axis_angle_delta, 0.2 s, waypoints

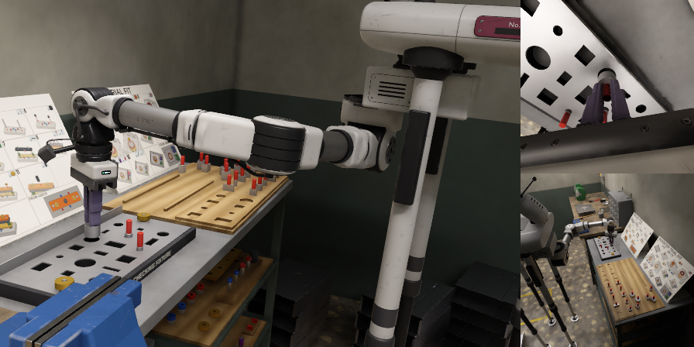R 666 394 931, 0 1 -100, 93 -37 0, 11. Camera -30 1107 1294, 42 -87 -25, -89 -45 9

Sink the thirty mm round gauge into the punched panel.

position: 0.0 0.1 -0.5; rotation: -0.64 -0.03 0.77 0.9; gripper: 0.0
